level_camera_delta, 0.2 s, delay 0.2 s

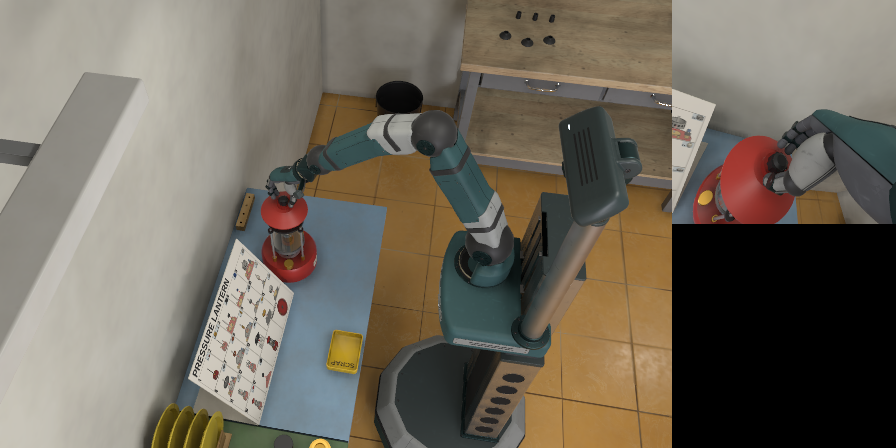R -154 1438 1113, -6 99 -9, -82 0 57, 42, tips 15 18 124, 21 75 125, 4 76 125. Base. Camera 1763, 0 81 58, 100 0 0

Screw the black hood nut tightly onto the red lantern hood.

R500502499514478492500t500500500i499500500 B500500500
